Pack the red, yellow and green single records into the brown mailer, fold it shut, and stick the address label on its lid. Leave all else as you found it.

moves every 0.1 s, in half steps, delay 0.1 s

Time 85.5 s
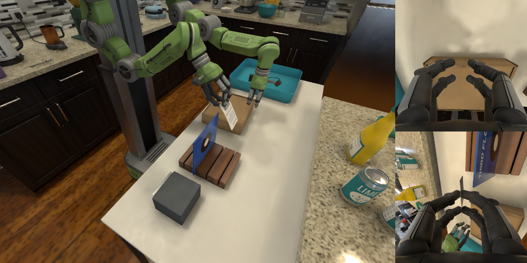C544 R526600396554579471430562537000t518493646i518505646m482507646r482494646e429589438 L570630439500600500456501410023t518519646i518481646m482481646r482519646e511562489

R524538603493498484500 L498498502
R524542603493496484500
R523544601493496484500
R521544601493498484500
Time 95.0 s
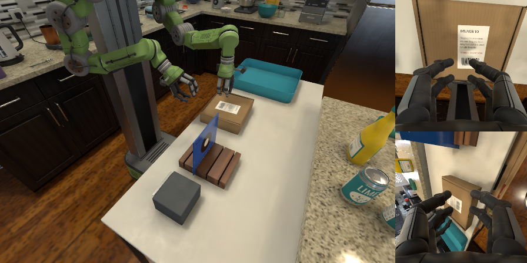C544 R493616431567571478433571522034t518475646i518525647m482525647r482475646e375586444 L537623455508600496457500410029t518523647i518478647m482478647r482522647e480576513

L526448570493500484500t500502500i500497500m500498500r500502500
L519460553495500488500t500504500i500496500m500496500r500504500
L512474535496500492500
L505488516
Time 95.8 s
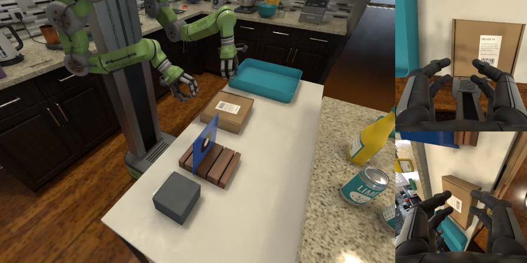C544 R493616431567571478433571522034t518475646i518525647m482525647r482475646e375586444 L543611471521597489457499410040t518528647i518472647m482472647r482528647e472575523

hold
L500502500
hold
hold
hold
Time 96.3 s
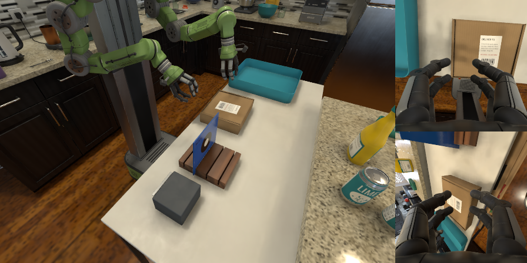C544 R493616431567571478433571522034t518475646i518525647m482525647r482475646e375586444 L543611471521597489457499410040t518528647i518472647m482472647r482528647e472575523

hold
hold
hold
hold
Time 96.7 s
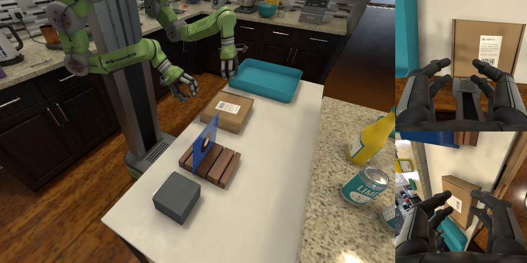C544 R493616431567571478433571522034t518475646i518525647m482525647r482475646e375586444 L543611471521597489457499410040t518528647i518472647m482472647r482528647e472575523

hold
hold
hold
hold
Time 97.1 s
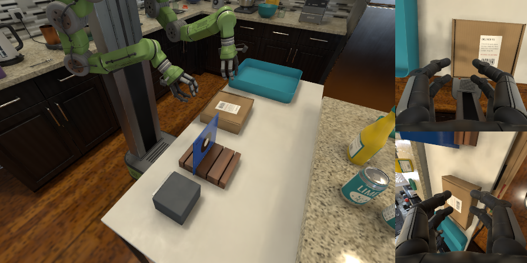C544 R493616431567571478433571522034t518475646i518525647m482525647r482475646e375586444 L543611471521597489457499410040t518528647i518472647m482472647r482528647e472575523

done
